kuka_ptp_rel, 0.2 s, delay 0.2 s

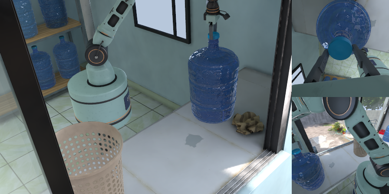R joints -10 33 -11 73 11 74 19, 658 50 503, 3 7 -100, -37 -93 -8, 61. Torso joints 265. Camera 489 -1604 1190, -11 84 -53, 99 7 -10

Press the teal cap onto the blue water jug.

PTP_REL {A1 0.40, A2 0.12, A3 0.72, A4 -0.09, A5 -0.80, A6 0.13, A7 -3.62}
GRIP(51.4)
